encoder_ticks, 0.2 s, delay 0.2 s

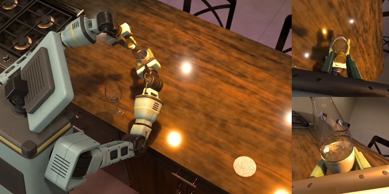R joints 62 13 -26 70 -101 37 -77, 715 -79 1041, 67 73 -13, 69 -55 47, 59. L joints 109 -3 -64 48 -112 83 -86, 659 -50 1158, 37 -29 -88, 62 -62 47, 30. Torso joints 477. Camera -327 -913 2600, 44 36 -82, 56 -83 -6
2750,2200,1755,2840,900,2467,1173,59,3286,2016,1323,2596,777,2989,1065,30,477

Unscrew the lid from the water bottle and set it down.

2749,2201,1751,2845,889,2465,1181,53,3271,2011,1358,2600,744,3000,1604,24,477
